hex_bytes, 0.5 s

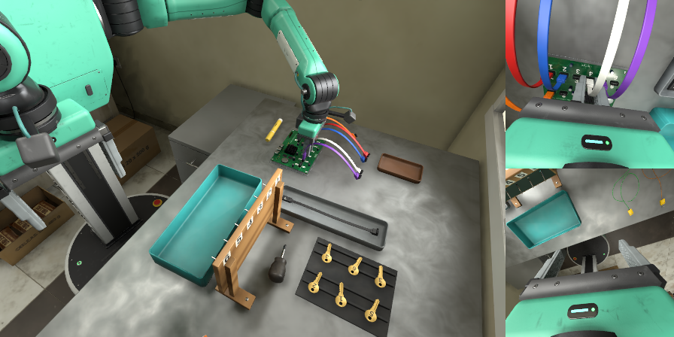R -248 307 248, 0 100 0, -63 0 -78, 110. L 168 568 624, 0 100 1, -49 0 -87, 16. Base. Camera 601, 0 72 69, 100 0 0

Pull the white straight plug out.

8008008008008008000007FE7FB7FA800800800FFF800800800
